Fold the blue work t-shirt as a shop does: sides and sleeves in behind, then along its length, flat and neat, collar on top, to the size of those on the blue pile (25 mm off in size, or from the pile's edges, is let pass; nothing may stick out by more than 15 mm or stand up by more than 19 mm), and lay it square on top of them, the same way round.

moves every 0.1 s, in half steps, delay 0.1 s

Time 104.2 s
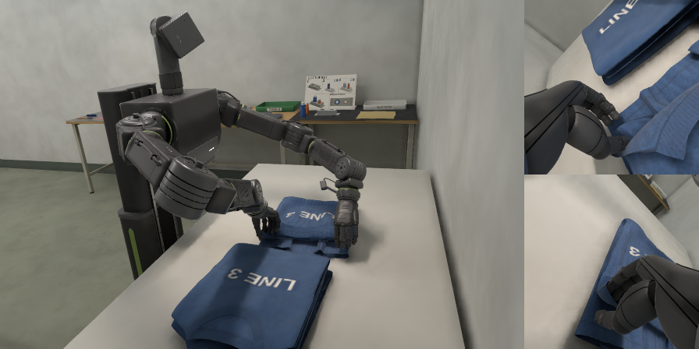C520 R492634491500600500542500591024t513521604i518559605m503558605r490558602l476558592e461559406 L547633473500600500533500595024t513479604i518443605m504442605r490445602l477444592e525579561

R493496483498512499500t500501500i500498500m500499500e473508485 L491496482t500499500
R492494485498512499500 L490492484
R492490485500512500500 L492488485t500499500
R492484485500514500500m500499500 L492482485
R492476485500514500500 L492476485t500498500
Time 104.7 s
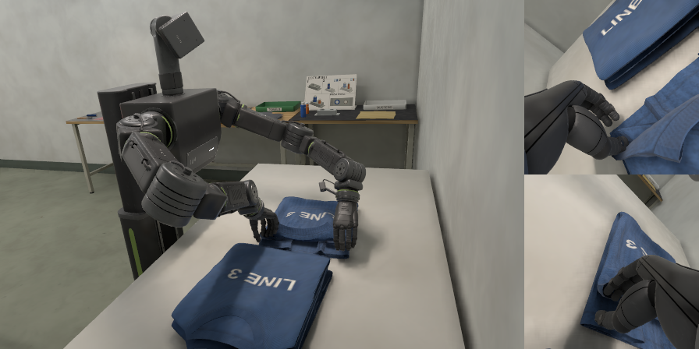C520 R491633488500600500549500587023t513522604i518556605m503557605r490557602l477559592e456560403 L546633470500600500532500595023t513479604i517443606m504443605r489443602l477441592e525579558

R494468487500514500500 L494468487
R495462490500512500500 L495460490
R496456494499512502500 L496454492t499498500
R497452497500512500500 L497450497
R498454499500512500500 L496454499
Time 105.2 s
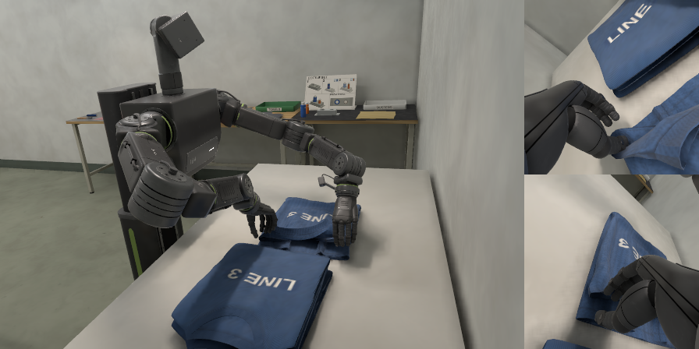C520 R490627485500600500557500582022t513522604i518556605m503557605r490557602l477559592e451558400 L545627467500600500533500595022t513478605i517443606m504443605r489443602l477441592e526576556

R498462499500512500500 L497460501e510474501
R497474501 L497474501e507482498
R497486501
hold
Lt500500499
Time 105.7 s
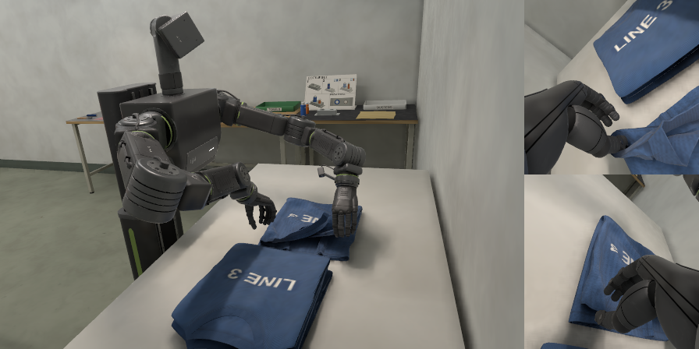C520 R489620485500600500562500578022t513522604i518556605m503557605r490557602l477559592e449555399 L545620467500600500532500595021t512477605i517443606m504443605r489443602l477441592e527572557

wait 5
Lt500500501
L499498504
hold
hold
Lt501499500
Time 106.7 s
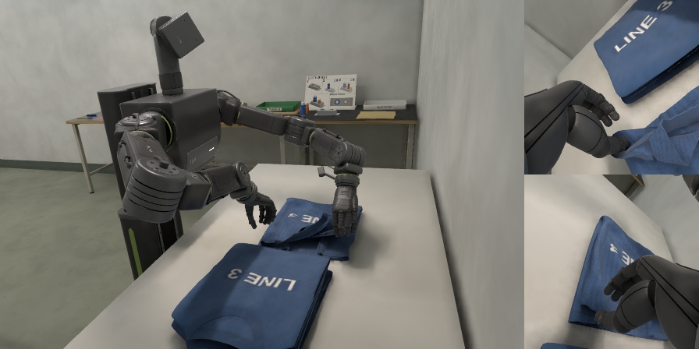C520 R489620485500600500562500578022t513522604i518556605m503557605r490557602l477559592e449555399 L545620467500600500532500595023t513478605i517443606m504443605r489443602l477441592e527572557

hold
hold
Lt500499499
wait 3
Lt499499500
hold
hold
L498500499
L498506499
L497512497
L497520497
L497524497
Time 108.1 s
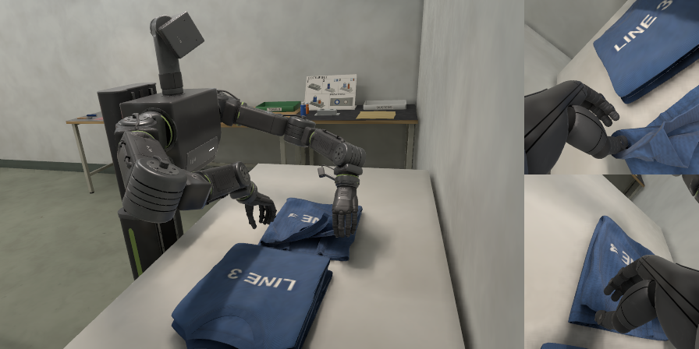C520 R489620485500600500562500578022t513522604i518556605m503557605r490557602l477559592e449555399 L545621467500600500532500595022t513478604i517443606m504443605r489443602l477441592e527573557

L497530497
L496532499
L497534501
L497534501
L497532501
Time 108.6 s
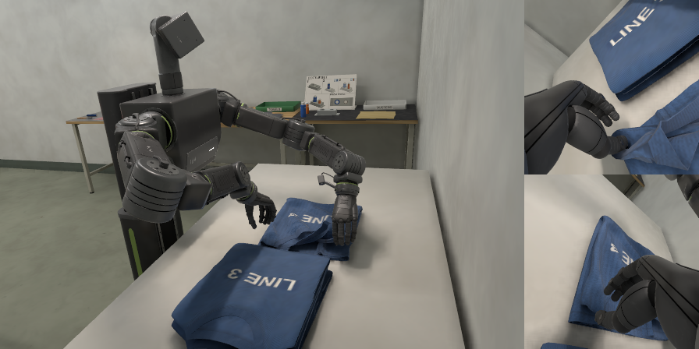C520 R489620484500600500562500578022t513522604i518556605m503557605r490557602l477559592e449555399 L544627466500600500532500595022t512478604i517443606m504443605r489443602l477441592e526576555

L497528501
L497522501t500501500
L497514503
L494506506
L490500511
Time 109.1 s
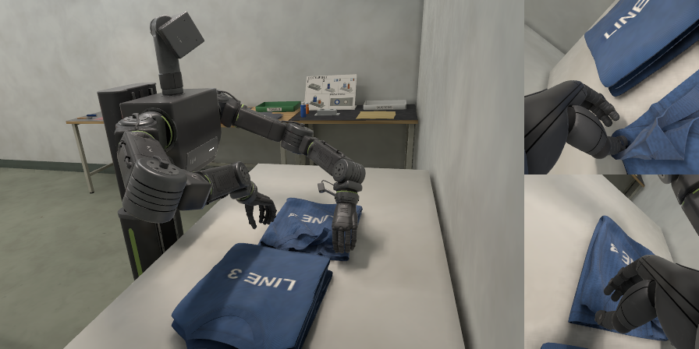C520 R489620484500600500562500578022t513522604i518556605m503557605r490557602l477559592e449555399 L544632466500600500533500595022t512478604i517443606m504443605r489443602l477441592e525578554

L485498514
L481496515
L478494516
L478490516
L479486514
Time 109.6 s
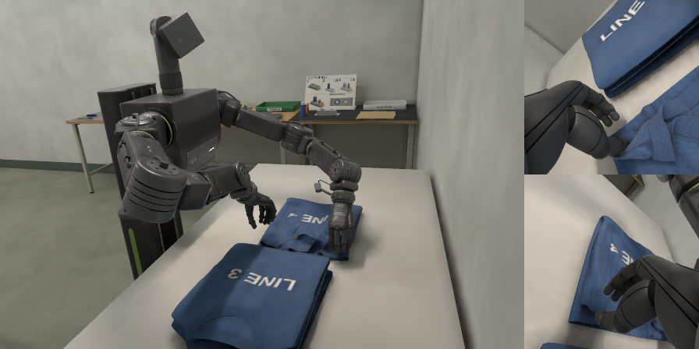C520 R489620485500600500562500578022t513522604i518556605m503557605r490557602l477559592e449555399 L542632468500600500532500595023t512478604i517443606m504443605r489443602l477441592e525579558

L481480513
L484476512
L488474511
L493474510
L496474507
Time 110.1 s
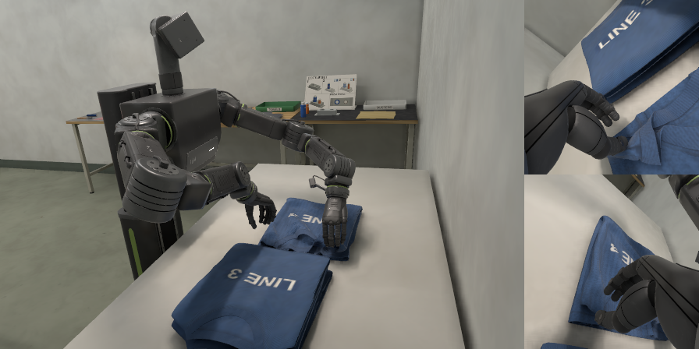C520 R489620485500600500562500578022t513522604i518556605m503557605r490557602l477559592e449555399 L538628470500600500532500595023t512478604i517443606m504443605r489443602l477441592e526578562

L496474507e510480503
L498476506e508484502
L498480506
L499484504
hold
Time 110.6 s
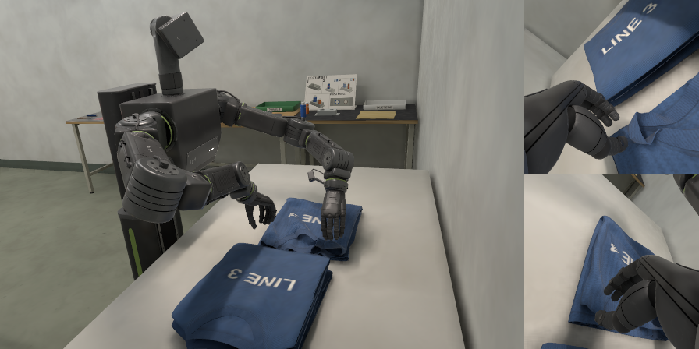C520 R489620485500600500562500578022t513522604i518556605m503557605r490557602l477559592e449555399 L538624471500600500532500595023t512478604i517443606m504443605r489443602l477441592e527575564

hold
hold
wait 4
R503498511t500496500i500505500m500504500r500504500l500504500 L501496511t500503500i500496500m500496500r500496500l500496500
R508496521t500490500i500510500m500510500r500510500l500509500 L506494521500502500500t500509500i500491500m500490500r500491500l500490500
R515494538t500488500i500512500m500512500r500511500l500510500 L512488533t500512500i500488500m500488500r500489500l500488500
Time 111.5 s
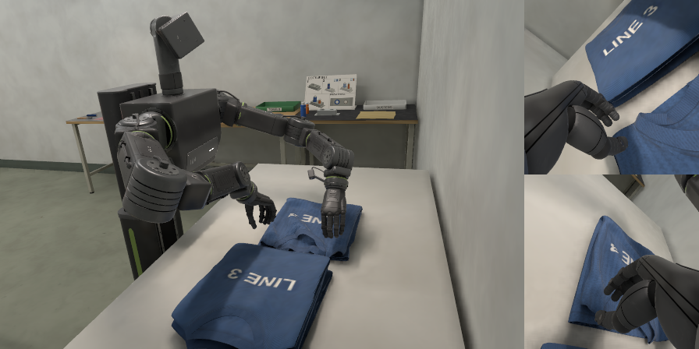C520 R490620485500600500562500578026t513520604i518559605m503559605r490559602l477561592e450556400 L538623472500600500533500595026t512480604i517441606m504441605r489441602l477439592e528575565

R520492550498498499500r500509500 L519486546r500491500l500491499
R526492563l500505500 L525482559
R531490575500496500500 L528480570
R535490587500496500500 L533480580500502500500
R539492594500494500500e594502572 L537480588
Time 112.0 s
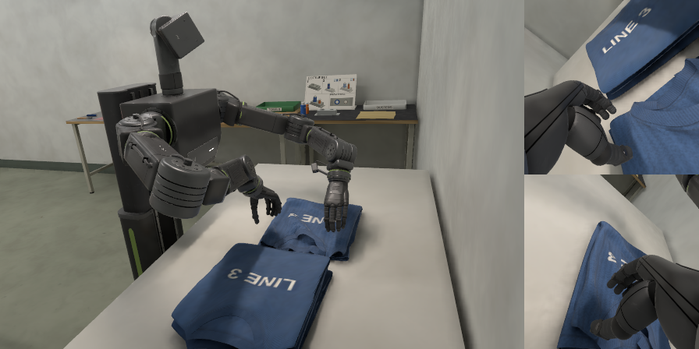C520 R495619495499600500561501579047t513510604i518569605m503569605r490570602l477572592e464558408 L543620482500600500533500594047t512491604i517431606m503431605r489430602l477428591e528574574

R543494602501494498500 L541484595502504501500
R547494608501494498500 L543486600
R547496614501494498500 L546490605e491486567
R549498616500494500500 L547494608500502500500e489486566
R549500616501494498500 L549498608500502500500
